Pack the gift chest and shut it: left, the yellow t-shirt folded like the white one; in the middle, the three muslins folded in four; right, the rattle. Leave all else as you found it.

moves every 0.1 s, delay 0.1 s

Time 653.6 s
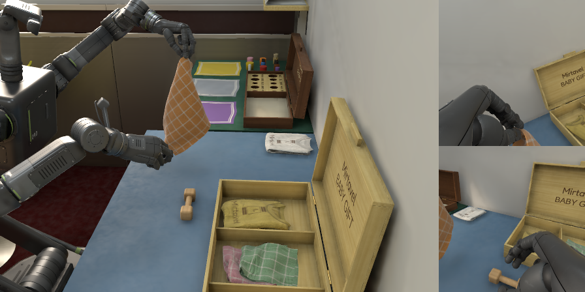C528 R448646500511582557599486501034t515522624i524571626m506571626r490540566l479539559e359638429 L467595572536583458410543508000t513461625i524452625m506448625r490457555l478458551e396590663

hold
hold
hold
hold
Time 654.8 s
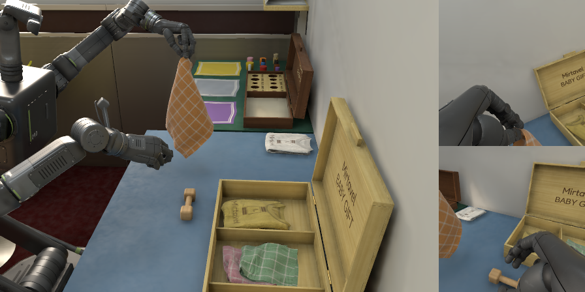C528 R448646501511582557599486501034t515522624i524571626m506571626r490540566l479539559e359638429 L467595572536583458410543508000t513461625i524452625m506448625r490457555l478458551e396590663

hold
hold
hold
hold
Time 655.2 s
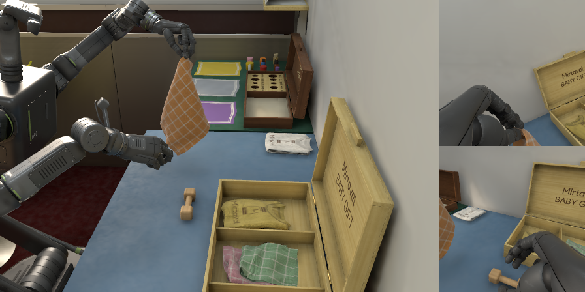C528 R448646500511582557599486501034t515522624i524571626m506571626r490540566l479539559e359638429 L467595572536583458410543508000t513461625i524452625m506448625r490457555l478458551e396590663

hold
hold
hold
hold
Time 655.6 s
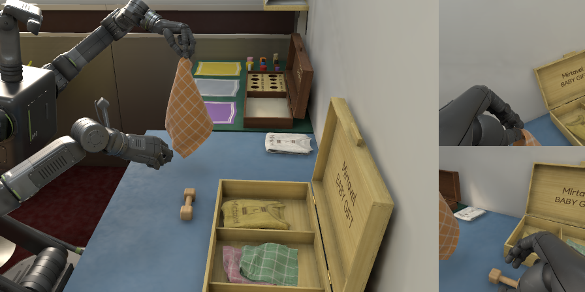C528 R448646500511582557599486501034t515522624i524571626m506571626r490540566l479539559e359638429 L467595572536583458410543508000t513461625i524452625m506448625r490457555l478458551e396590663

hold
hold
hold
hold
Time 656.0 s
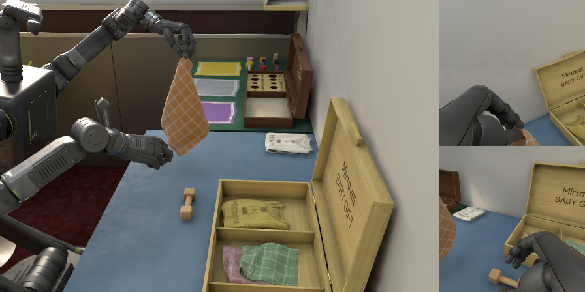C528 R448646500511582557599486501034t515522624i524571626m506571626r490540566l479539559e359638429 L467595572536583458410543508000t513461625i524452625m506448625r490457555l478458551e396590663

hold
hold
hold
hold
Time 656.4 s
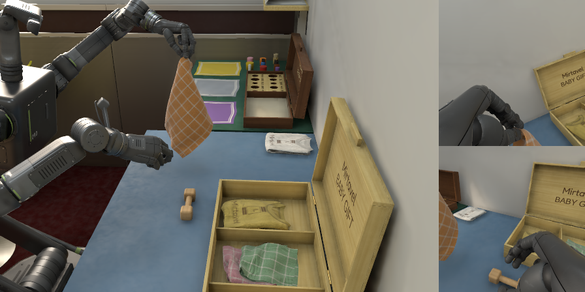C528 R448646500511582557599486501034t515522624i524571626m506571626r490540566l479539559e359638429 L467595572536583458410543508000t513461625i524452625m506448625r490457555l478458551e396590663

hold
hold
hold
hold
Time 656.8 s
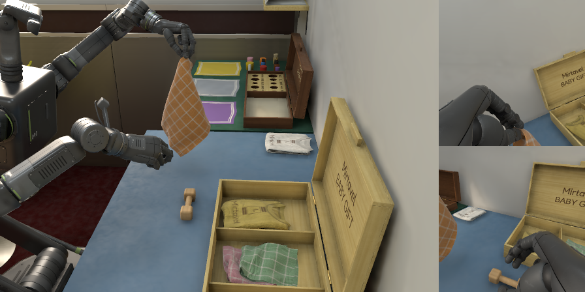C528 R448646500511582557599486501034t515522624i524571626m506571626r490540566l479539559e359638429 L467595572536583458410543508000t513461625i524452625m506448625r490457555l478458551e396590663

hold
hold
hold
hold
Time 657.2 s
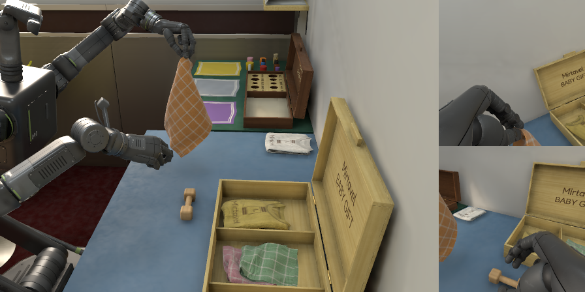C528 R448646500511582557599486501034t515522624i524571626m506571626r490540566l479539559e359638429 L467595572536583458410543508000t513461625i524452625m506448625r490457555l478458551e396590663

hold
hold
hold
hold
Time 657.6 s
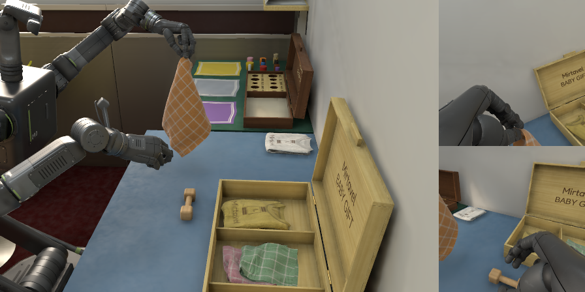C528 R448646500511582557599486501034t515522624i524571626m506571626r490540566l479539559e359638429 L467595572536583458410543508000t513461625i524452625m506448625r490457555l478458551e396590663

hold
hold
hold
hold
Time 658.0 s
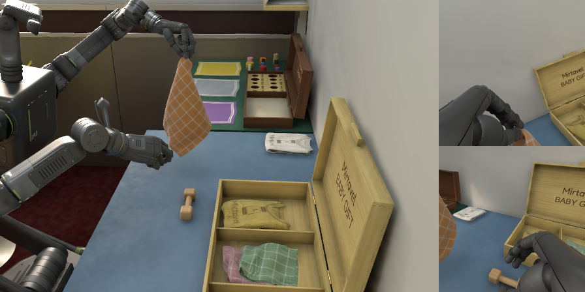C528 R448646500511582557599486501034t515522624i524571626m506571626r490540566l479539559e359638429 L467595572536583458410543508000t513461625i524452625m506448625r490457555l478458551e396590663

hold
hold
hold
hold
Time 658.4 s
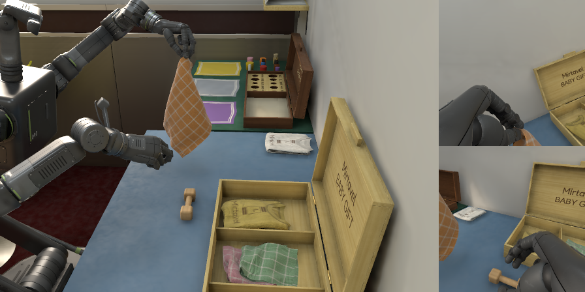C528 R448646500511582557599486501034t515522624i524571626m506571626r490540566l479539559e359638429 L467595572536583458410543508000t513461625i524452625m506448625r490457555l478458551e396590663

hold
hold
hold
hold
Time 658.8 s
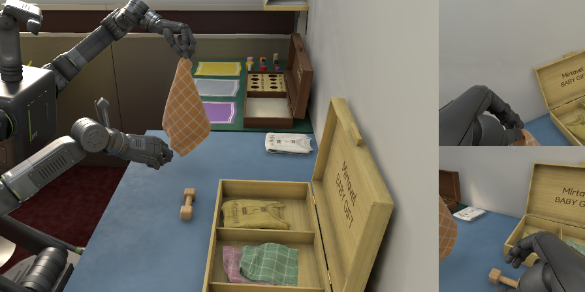C528 R448646500511582557599486501034t515522624i524571626m506571626r490540566l479539559e359638429 L467595572536583458410543508000t513461625i524452625m506448625r490457555l478458551e396590663

hold
R499499501500501500500 L499499501501499500500
R499498502501502500500 L500498500503499500500
R498498503502502500500 L500497499506498500500
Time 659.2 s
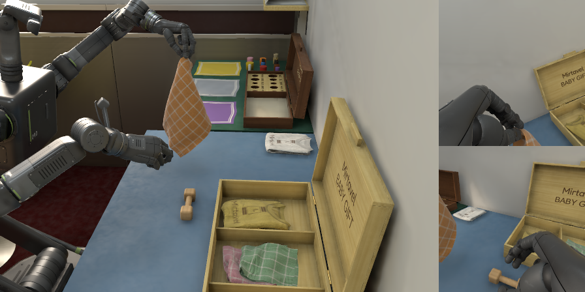C528 R449646501512582557599486500034t515522624i524571626m506571626r490540566l479539559e358638429 L467595572536583458410543508000t513461625i524452625m506448625r490457555l478458551e396590663

R497498505502503499500 L501497499508497499500
R497498505502505499500 L501497498510496499500
R497498506503506499500 L502497498512495499500
R497498506503505500500 L502497498513495499500
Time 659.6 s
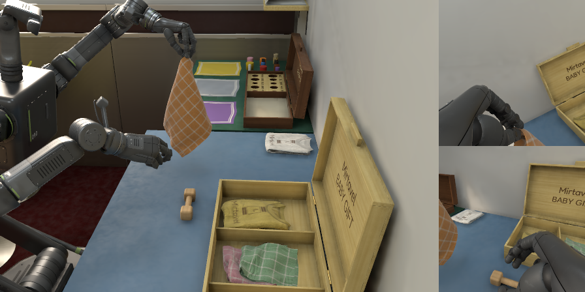C528 R448646502516579559599485494034t515522624i524571626m506571626r490540566l479539559e358638429 L468594572539588471410543509000t513460625i524451625m506448625r490457555l478458551e397585656

R497498506503505500500 L502496498513495499500
R498498507503505499500 L502496498513495500500
R498498507503506499500 L502497498512495500500
R498498507503506499500 L502497497512495499500e499486478
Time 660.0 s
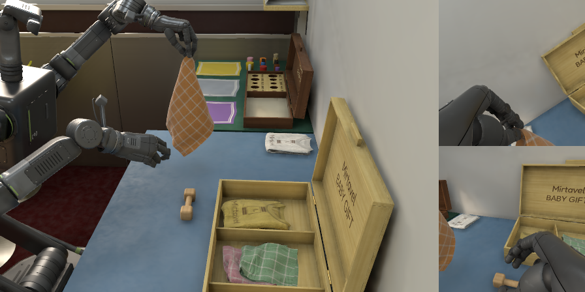C528 R448645505521577561598485486034t515522624i524571626m506571626r490540566l479539559e357639429 L470594571540591491409541510000t513460625i524451625m506448625r490457555l478458551e397580648

R498498507503505499500 L502497498512495499500
R497498507502505500500 L502497498513495499500
R498498506502505500500 L503497498513496499500
R499499507502505499500 L503498498513496499500
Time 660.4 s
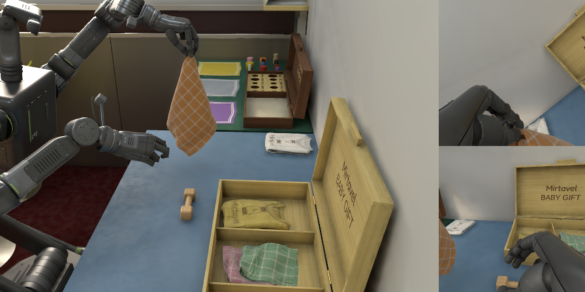C528 R447645507526574562596485477034t515522624i524571626m506571626r490540566l479539559e358639429 L471593571541591511409540511000t513460625i524451625m506448625r490457555l478458551e397575638

R499499507502505499500 L502498499512495499500
R498499508502505500500 L502497498512495499500
R499499507502505500500 L502497498513496499500
R499499507502504499500 L503498498513496499500
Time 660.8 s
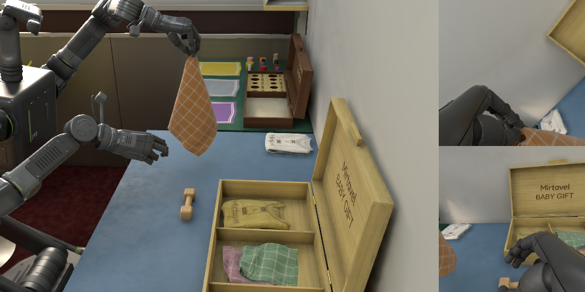C528 R447645510531572562594485470034t515522624i524571626m506571626r490540566l479539559e360641430 L473592570540587530408538513000t513460625i524451625m506448625r490457555l478458551e398572629

R499499507502504499500 L503498498513496499500
R499499507502505499500 L502498498513496499500e498495476
R499499507502505499500 L502498498513496499500
R499499507502505499500 L502498498512496499500
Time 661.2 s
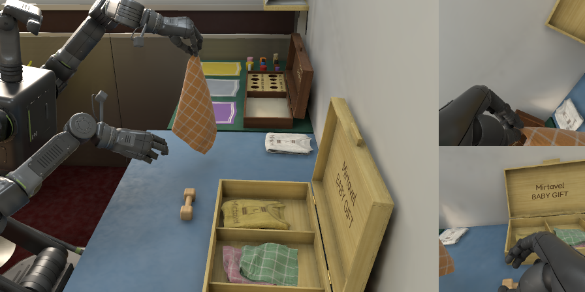C528 R447645512536570562592485464034t515522624i524571626m506571626r490540566l479539559e362642431 L474592569539580546408537514000t513460625i524451625m506448625r490457555l478458551e397571622

R499499507502505499500 L503499498512496499500
R499499508502504499500 L503499499513496499500
R499499507502504499500 L503498499513496499500
R499499507502504499500 L502498498513496499500
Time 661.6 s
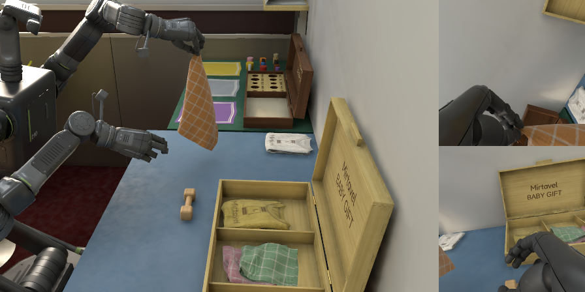C528 R448645515541567562589485457034t515522624i524571626m506571626r490540566l479539559e366644433 L476591569536568564407534516000t513460625i524451625m506448625r490457555l478458551e397571610

R499499507501505499500 L502499499513496499500
R499499507501505499500 L502499499513497499500e507510482
R500499508502504499500 L503499499513497499500
R500499507502504499500 L503499499512496499500e509514484
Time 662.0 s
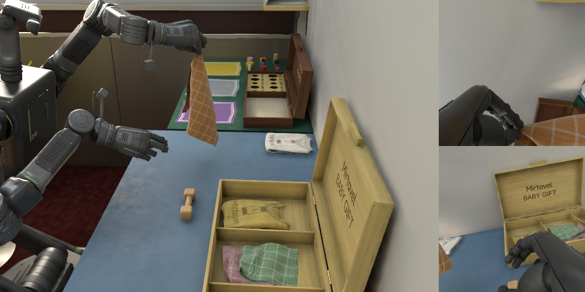C528 R448645517547565560585485450034t515522624i524571626m506571626r490540566l479539559e370646436 L477590568533554577407532517000t513460625i524451625m506448625r490457555l478458551e399574603

R499499507501504499500 L503498499513496499500e509515484
R498499507501504499500 L502499499513496499500e509516485
R499499508501504499500 L502499499513497499500
R499498507501504499500 L502499499511497499500e506513488
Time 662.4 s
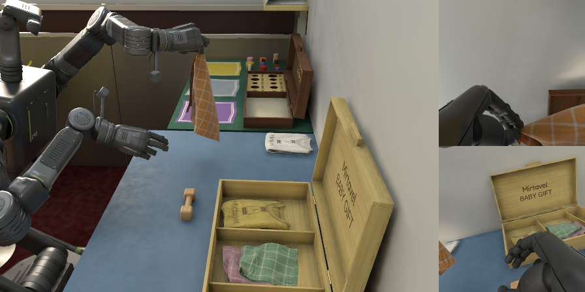C528 R448645520551563559582485445034t515522624i524571626m506571626r490540566l479539559e373647438 L479589568529538588406530517000t513460625i524451625m506448625r490457555l478458551e402580597

R499499506501503499500 L502499500509497500500
R499499504 L501499500507498500500
R499499503500501500500 L500499501505499499500e504507496
hold
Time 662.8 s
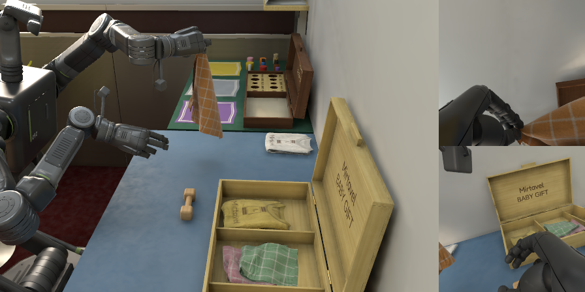C528 R448645521553562558580485442034t515522624i524571626m506571626r490540566l479539559e376648440 L480589567525527593406528518000t513460625i524451625m506448625r490457555l478458551e404583594

L499499502501500500500
hold
hold
R499499501
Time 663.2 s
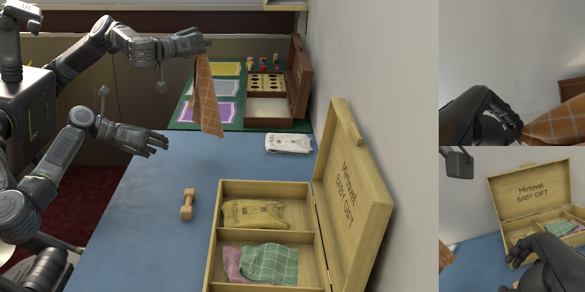C528 R448645521554562558580485441034t515522624i524571626m506571626r490540566l479539559e376648440 L480589567525525593406528518000t513460625i524451625m506448625r490457555l478458551e404584594

L499499501
hold
hold
hold
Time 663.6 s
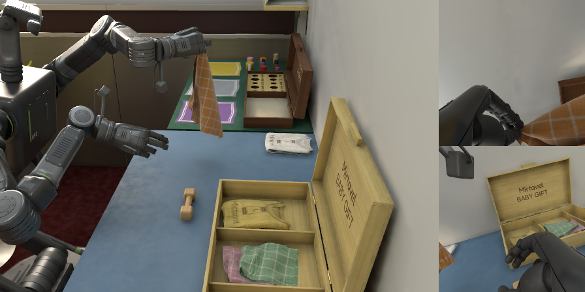C528 R448645521554562558580485441034t515522624i524571626m506571626r490540566l479539559e376648440 L480589567525525593406528518000t513460625i524451625m506448625r490457555l478458551e404584594

hold
hold
hold
hold
